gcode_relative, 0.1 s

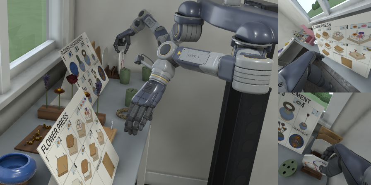R 163 -785 152, 8 15 -99, 85 -52 -1, 22, tips 15 28 124, 24 65 125, 6 65 125, -10 40 66, -22 39 60. L 451 210 211, 1 -1 -100, -84 -54 0, 96, tips 15 12 123, 21 -106 124, 4 -106 125, -13 -107 122, -28 -104 102. Base. Camera 879 1170 730, -37 -85 -37, -93 36 9

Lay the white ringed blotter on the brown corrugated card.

T1 G91 G1 X0.0 Y0.0 Z0.0 A0.0 B0.0 C0.0 S22.5
